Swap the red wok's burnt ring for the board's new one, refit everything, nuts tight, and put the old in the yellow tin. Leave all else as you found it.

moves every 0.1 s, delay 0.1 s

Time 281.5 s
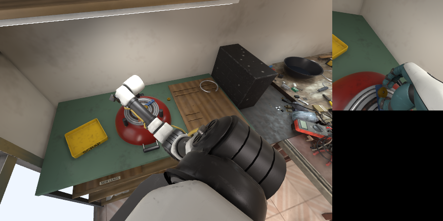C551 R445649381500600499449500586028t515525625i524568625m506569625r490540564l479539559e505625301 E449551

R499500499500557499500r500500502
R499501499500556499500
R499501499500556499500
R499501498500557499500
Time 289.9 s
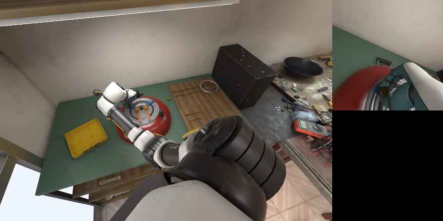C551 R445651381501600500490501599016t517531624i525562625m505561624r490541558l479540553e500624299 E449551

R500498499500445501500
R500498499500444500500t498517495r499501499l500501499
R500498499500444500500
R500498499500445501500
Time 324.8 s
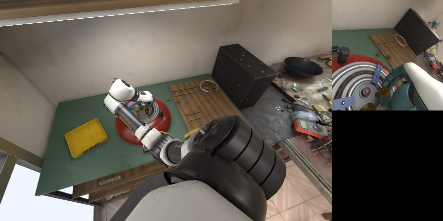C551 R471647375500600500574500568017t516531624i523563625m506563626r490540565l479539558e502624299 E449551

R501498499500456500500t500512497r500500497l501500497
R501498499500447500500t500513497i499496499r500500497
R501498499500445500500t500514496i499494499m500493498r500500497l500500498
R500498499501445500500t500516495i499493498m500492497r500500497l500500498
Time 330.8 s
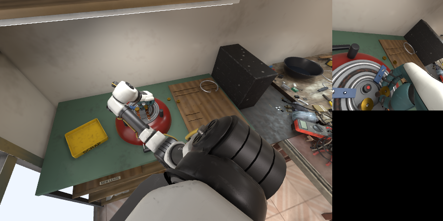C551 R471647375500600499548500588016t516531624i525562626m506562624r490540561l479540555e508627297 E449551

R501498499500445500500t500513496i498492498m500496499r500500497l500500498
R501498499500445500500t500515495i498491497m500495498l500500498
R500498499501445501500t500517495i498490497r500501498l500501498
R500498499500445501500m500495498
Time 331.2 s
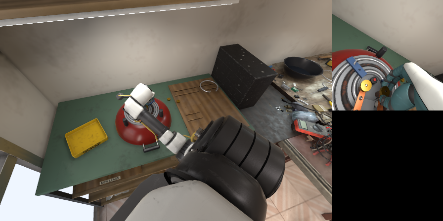C551 R471647375501600500474500597016t516531624i525562626m506562624r490540558l479540553e531628300 E449551

R500498499500445500500r500501499l500501499
R500498499500446500500r499501499l500501499
R499498499499447501500
R499498499499449501500
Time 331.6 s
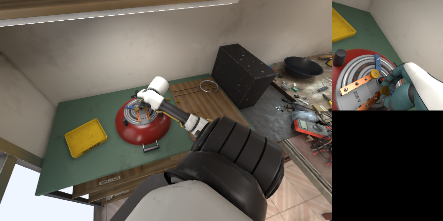C551 R470647375501600501415500552015t515532624i525562626m506563625r490541557l478541551e552614314 E449551

R499498499499452500500t501515495m500494498r500502499l500501499
R499498499500452500500
R499498499500451500500
R499498499499450501500
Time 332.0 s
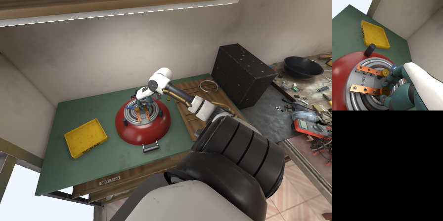C551 R470647375501600501401501488015t515532624i525562626m506563625r490543556l478542551e549607324 E449551

R500498499499447500500
R499498499500450500500
R499498498500457500500
R499498498500469500500
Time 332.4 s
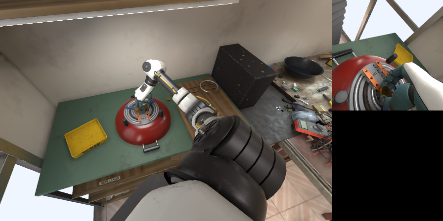C551 R470647375500600500430500428015t515531624i525561626m506562625r490543556l478542551e528606329 E449551

R500498498500484500500
hold
hold
R500497498501504499500t500514496i498492497m500496498
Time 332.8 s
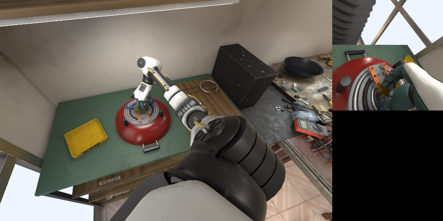C551 R470647375499600500442499419015t515531624i525561626m506562625r490543556l478542551e523606330 E449551

R500497498501511499500t500505499i499497499m500499500
R500496498501528500500t500499500i500501500m500501500
R500495498501545500500t501497500i500503500m500503500
R501495499500553500500t501496500i500505500m500505500
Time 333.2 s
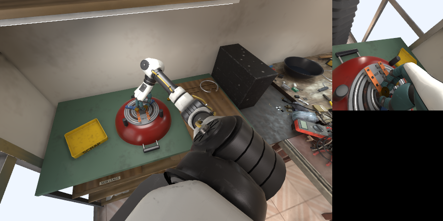C551 R471647375500600501417501444020t515528625i525563626m506563625r490543556l478542551e536607328 E449551

R501496498500552501500t501496499i499507499m500506500r500499502l500499501
R500497499500550501500t500498500i499505500m500503501r500498506l501498505
R499497499501548501500i500502500m501501500r500499504l500498504
R498497499501547500500r500497504l501498506
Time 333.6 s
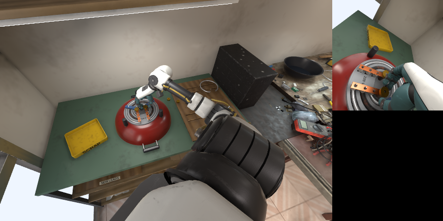C551 R470646375500600500401500511029t515525624i524569626m506568625r490541560l478540554e554606322 E449551

R498498498501548500500i500499500r500498504
R499499499500551500500l501500504
R500499499500554500500
R499499500500556500500r500501501l500500501
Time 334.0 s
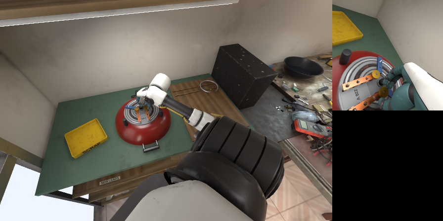C551 R470645375500600500431500572028t515525625i524568625m507568625r490539564l479539559e548618310 E449551

R499500500500556499500r500501501
R499501499500556499500r500501501
R499502499500557498500
R499502498500557498500r500500501
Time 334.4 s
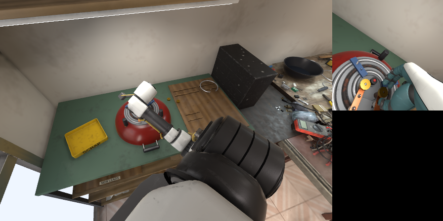C551 R471646375499600500502500600028t515525625i524568625m507568625r490540566l478539560e522629298 E449551

R499501498500557498500
R500501498500554499500
R500501499500545499500
R500501499499534499500
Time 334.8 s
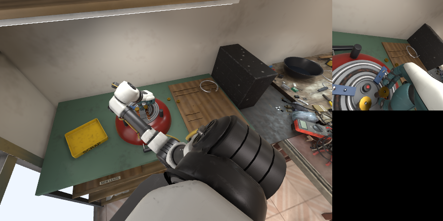C551 R471647375500600500568500573028t515525625i524568625m507568625r490540566l478539560e503625299 E449551

R500499498499519499500
hold
R500498498
hold
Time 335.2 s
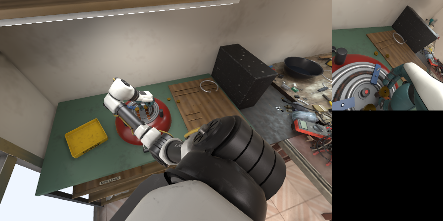C551 R471647375500600499580500561028t515525625i524568625m507568625r490540566l478539560e499623301 E449551

Rt500503500i500497500m500498501
Rt500506500i500495500m500496501
Ri500494500m500495500
R499499499500499500500t500505500i500494500m500494500
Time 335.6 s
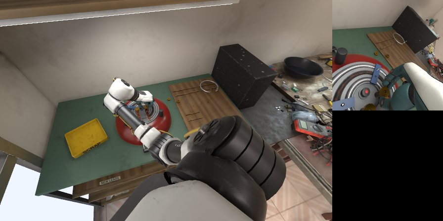C551 R471647375500600499579500561020t515529625i524564626m507564626r490540566l478539560e499623301 E449551

Rt500503499i500499499m500498499
R500498498500498500500t501509497i499497498m500497498r500500498l501500498
R500498498500498500500t501514495i499494497m499495497r500500497
R500498499501494500500t501515495i499492498m499494497r500500497l501500497
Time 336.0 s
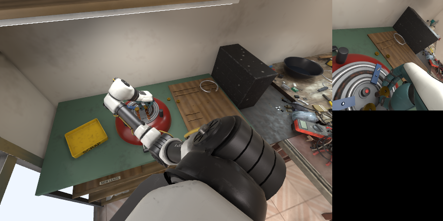C551 R471647375500600499578500563017t515531624i524563625m506562625r490540564l479539558e499623300 E449551

R500498499501488500500r500500497
R501498499500474500500t502515496i498492498m500494498r500500497l501500497
R501498499500459500500r500500497
R501498499500449500500m500494498r500500497l500500498
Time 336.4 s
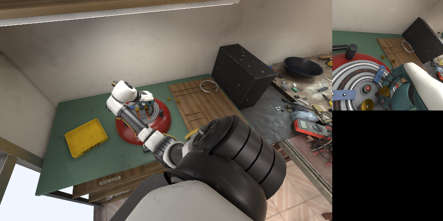C551 R471647375501600499553500585016t515531624i523563625m506561625r490540561l480539555e507627297 E449551

R501498499500446501500t501516495i499491497r500501497l500500498
R500498499500445501500
R500498499500445500500r500501498l500501498
R499498499500445500500
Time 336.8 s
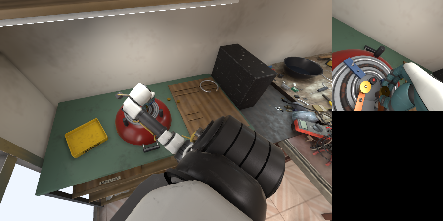C551 R471647375501600500479500598016t516531624i524563625m506561625r491541558l479539553e529628299 E449551

R499498499500446500500
R499498498500446501500r499501499l500501499
R499498498499447501500
R499498498499449501500
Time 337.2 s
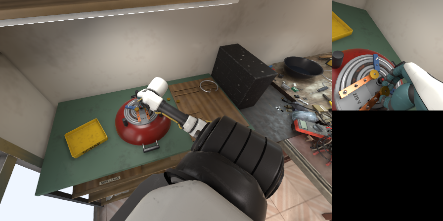C551 R470647375501600501418500557016t515531624i524563625m506562625r490542556l478541551e551615313 E449551

R499498499499451501500r500502499l500501500
R500498499499452500500
R500498499500451500500
R499498499500450500500
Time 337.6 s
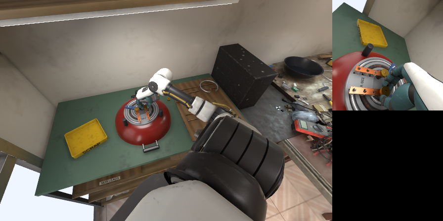C551 R470647375501600501400501492016t515531624i524563625m506562625r490543556l478542551e550607323 E449551

R499498498499448501500
R499498498499448500500
R499498498500454500500
R499498498500465500500
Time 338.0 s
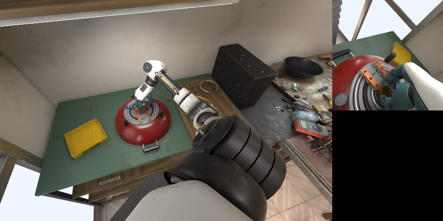C551 R470647375500600500428500431016t515531624i524563625m506561625r490543556l478542551e529606329 E449551

R500498497500480500500
hold
hold
Rt499515495i498492498
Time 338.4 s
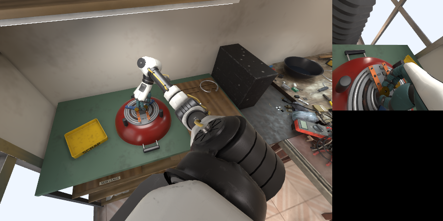C551 R470647375499600500442499419016t516531624i524562625m506561625r490543556l478542551e523606329 E449551

R500497498501504499500t500507498i499496499m500498499
R500496498501511499500t501500500i500501500m500501500
R500496499501529500500t501498500i501503500m500502500
R501496499500545500500t501497500i500505500m500504500
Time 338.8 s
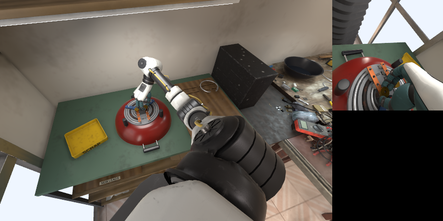C551 R470647375500600501428500430020t515528624i524564625m506562625r490543556l478542551e530606329 E449551

R502496498500552500500i500504500m500504500
R501496498500553500500i500501500
R499496498501551501500
R498497498501548501500
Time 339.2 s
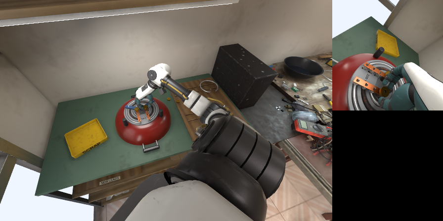C551 R470646375501600500400501495025t516526624i524567625m506566625r490543556l478542551e551606324 E449551

R498497498501547501500t499499500i500501500m500502500r500498504l501498502
R498498499500549500500r500499503l500499503
R499498499500551500500r500498506l501498506
R499499499501553500500r500500504
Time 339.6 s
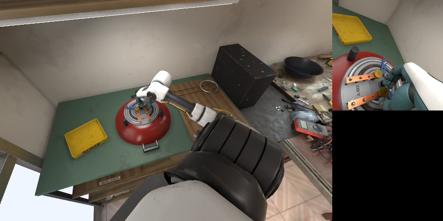C551 R470645375500600499419501558027t515526624i524568625m506568625r490541560l478540555e552614314 E449551

R499499500501555500500i500501500r500500504l500500503
R499500500501556499500r500500502l500500502
R499501499500557499500r500500502l500500502
R499502498500557499500
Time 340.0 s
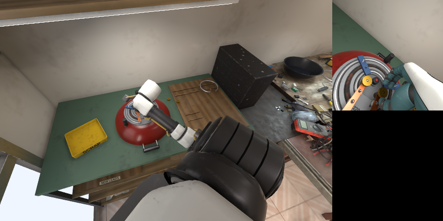C551 R470646375499600500483500599028t515525624i524568625m506568625r490541564l478539559e528628299 E449551

R500501499500556499500r500499501
R500501499500556498500r500499501
R499501499499554499500r500499501
R499501498499545499500
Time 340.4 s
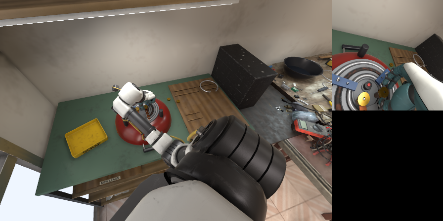C551 R471647375499600500557501583028t515525624i524569625m506568625r490540565l478539559e506626298 E449551

R500500498500534499500
R500499498500519499500
hold
hold
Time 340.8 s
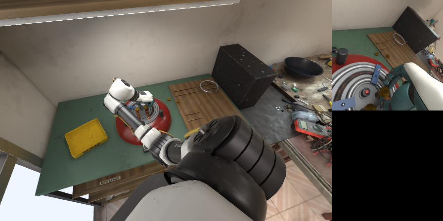C551 R471647375500600500580500561028t515525624i524569625m506568625r490540566l478539559e499623300 E449551

hold
Rt500502500i500499500m501499500
Rt500505500i500496500m501496500
R500498499500499500500
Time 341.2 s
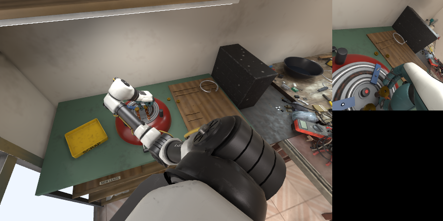C551 R471647375500600500579500561024t515527624i524567625m506566625r490540566l478539559e499623301 E449551

Rt500504500i500496500m500496500
R500499499500498500500t500499500i500496500m500496501
R500499499500497500500i500496501m500496501
R500498499500492500500t500504499i499500500m500500499
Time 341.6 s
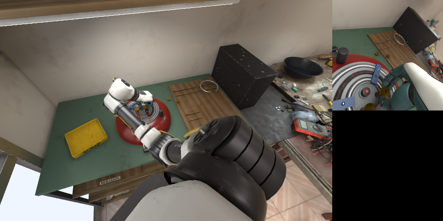C551 R471647375500600499578500563020t515527625i524563626m507562626r490540566l478539559e500623300 E449551

R500498498500485500500t501512497i499498499m499498498r500500498l501500499
R500499498500470500500t502518495i499495497m499495497r500500497l501500497
R500499499500455500500t501518495i499492497m500493497r500500497
R501498499501447500500t501516495i499491497m500493497r500500497l501500497
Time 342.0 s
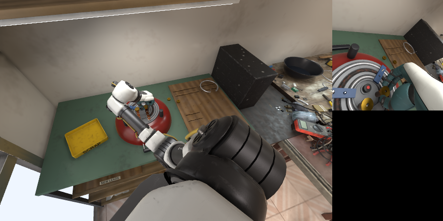C551 R471647375501600499548501588017t516531624i524563625m506562625r490540563l479539557e508627297 E449551

R501498499501446501500r500500497
R500498500500446500500r500500497l500500498
R500498500500445500500r500500497l500500498
R499498499500445500500
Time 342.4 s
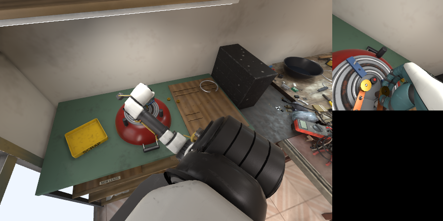C551 R471647375501600500474500597016t516531624i524563625m506562624r490540559l479539554e531628300 E449551

R499498499500445501500t500516495m500494498r500501498l500501498
R499498499500447501500
R499498499499448501500
R499498499499449500500r499501499l500501499
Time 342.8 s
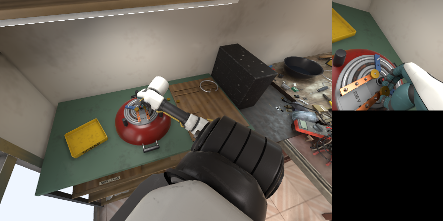C551 R470647375501600501415500552016t515531624i524563625m506562625r491541558l479540552e552614314 E449551

R499498499499452500500
R499498499499452501500
R499498499499451501500r500501499l500501499
R499498498500450501500
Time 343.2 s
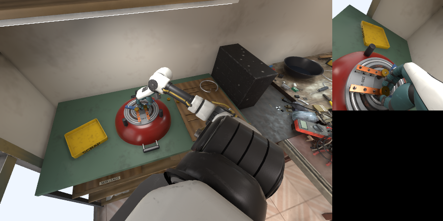C551 R470647375501600500401501488016t515531624i524563625m506562625r490542557l478542551e549606324 E449551

R499498498500447500500
R499498498500449500500
R499498498499456500500
R500498497500469500500
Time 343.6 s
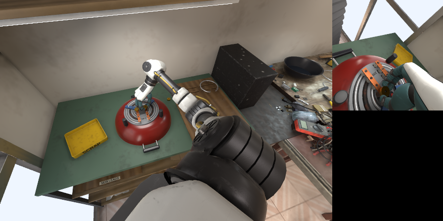C551 R470647375499600500431500428016t515531624i524563625m506562625r490542556l478542551e528606329 E449551

R500498497500484500500
hold
hold
R500497498501505499500t500513496i499494498m500496498r500501500
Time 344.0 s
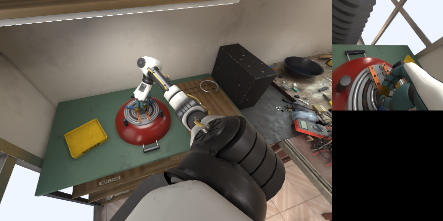C551 R470647375499600500442499419016t515531624i524562625m506561625r490542556l478542551e523606330 E449551

R500496498501512499500t500505499i500498500m500498500
R500496498501528499500t500499500i500501500m500501500r500499500
R501496498500545500500t500497500i500503500m500503500r500499500
R501496498500553500500t501497500i500505500m500504500
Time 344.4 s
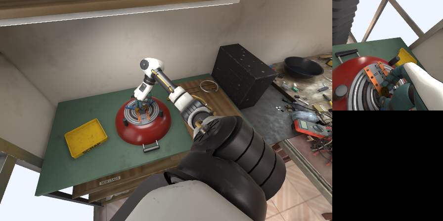C551 R471646375501600500417501444021t514527624i524564625m506563625r490542556l478542551e536607328 E449551

R501496498500553501500i500503500
R500496499501550501500
R499497499501548501500i500501500m500502500r500498502l500499501
R498497499501548500500r500499506l501498505
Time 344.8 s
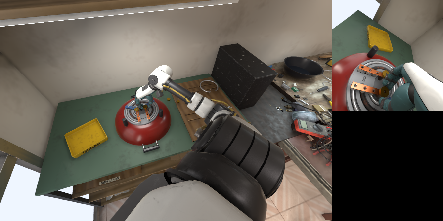C551 R470646375501600500401501511026t515526624i524567625m506566625r490541557l478542551e554606322 E449551

R498498498500549500500m500502500r500499505l500498504
R499498499500551500500l501498505
R499499499501553500500r500500502l500499504
R499499500501555500500r500500502l501500504
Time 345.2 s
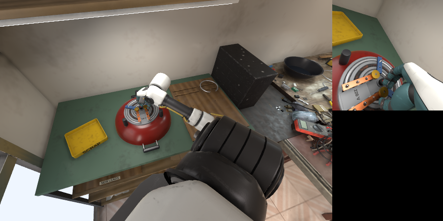C551 R470645375500600500431500572027t515526624i524568625m506568625r490540562l479539557e548618310 E449551

R499500499501557499500r500500502l500500502
R499501499500556499500i500501500r500500502
R499502498500557499500r500500502
R500502499500557499500r500500502
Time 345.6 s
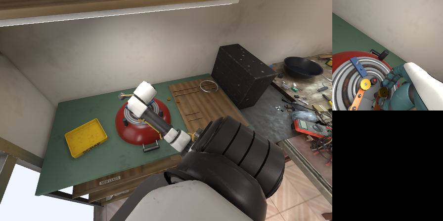C551 R471646375499600500502500600028t515525624i524568625m506568625r490540565l478539559e522629297 E449551

R499501499499556498500
R499501499499553499500
R499500499500546499500
R500500498500534499500
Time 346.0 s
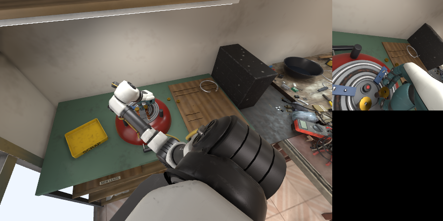C551 R471647375499600500568500573028t515525624i524569625m506568625r490540566l478539559e503625299 E449551

R500499498500519499500
hold
hold
hold
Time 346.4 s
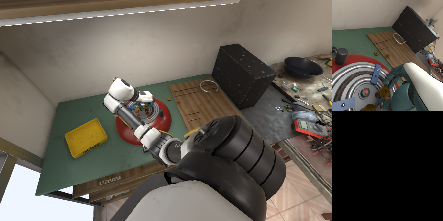C551 R471647375500600500579500561028t515525624i524569625m506568625r490540566l478539559e499623300 E449551

Rt500505500i500493500m500495500
Ri500491500
R500498499500499500500t500505500i499496500m500495500
Rt500500499m500495500
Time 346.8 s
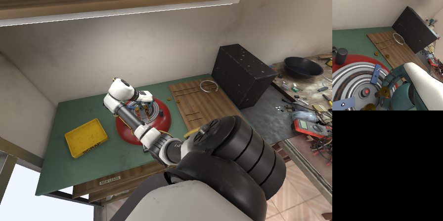C551 R471647375500600500579500561020t515529625i524563625m506564625r490540566l478539559e499623300 E449551

R500499499500498500500t500505498i499498499m500499499
R500499498500497500500t501511497i499494498m500497498r500501498l501500498
R500498498500492500500t501513497i499493499m500496498r500500497
R500498498500485500500l501501497
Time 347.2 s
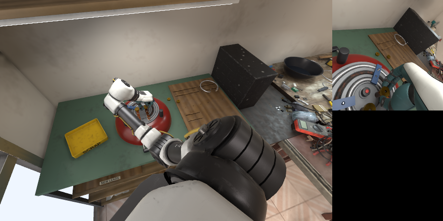C551 R471647375500600500576500565018t516530624i523563625m506563625r490541564l479539558e500624300 E449551

R501498499500470500500i499494498r500500497
R501498499500455500500t500511497i499494498r500500497l501500498
R501498499500448500500m500495498r500500497l500500498
R501498499500445500500t500513496i499493498r500500497l500500498
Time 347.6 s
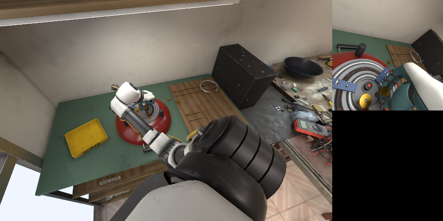C551 R471647375501600499530500595017t516530624i523562625m506563625r491540561l479540555e513628296 E449551

R500498499500445500500t500515495i499492497m500494497l500500498
R500498499501445501500t500516495r500501497l500501498
R500498499500445501500l500501498
R500498499500445501500r499501498
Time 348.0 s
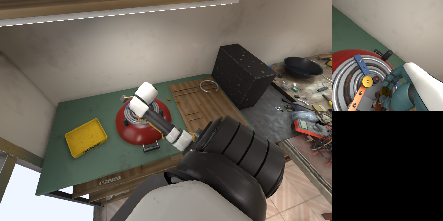C551 R470647375501600500456500590017t516530624i524562625m507563624r491541557l479541552e538625303 E449551

R500498499500446500500r499501499l500501499
R500498498500447500500
R500498499499449500500
R500498499499451501500m499493498r500502499
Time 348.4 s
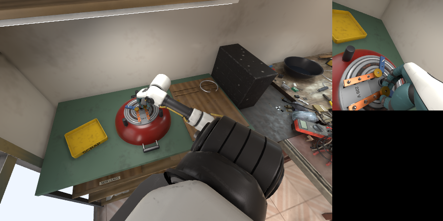C551 R470647375501600501407501537017t514531624i524562625m507563625r490542556l478542551e554611317 E449551

R499498499499452501500
R499498500499452500500
R499498500499450500500
R499498500500448500500
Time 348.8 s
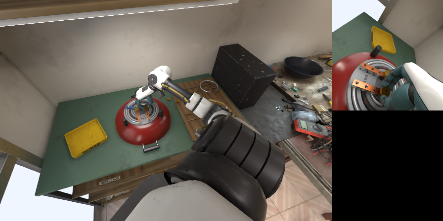C551 R470647375501600500405501470016t514531624i524562625m506563625r490543556l478542551e545607326 E449551

R499498499500449500500
R499498498500457500500
R500497498499469500500
R500496498
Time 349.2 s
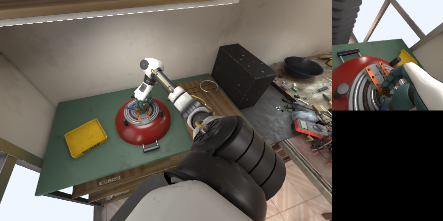C551 R470647375499600500438499422016t514531624i524562625m506563625r490543556l478542551e525606329 E449551

R500495498500495499500
R500496498
hold
hold
